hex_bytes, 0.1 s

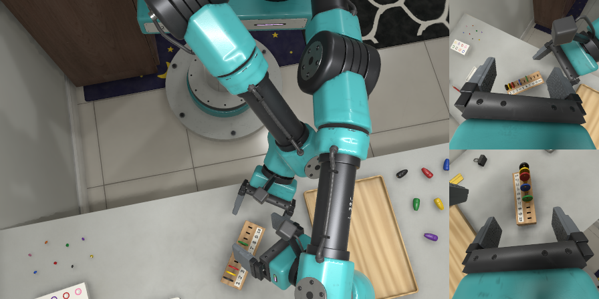R 78 918 87, -32 58 -75, -92 0 39, 94. L 67 806 35, -66 57 50, 74 35 58, 94. Camera 1007, 0 97 25, 100 0 0

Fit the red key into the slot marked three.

80781C7E68008008000008038227E3800800800000
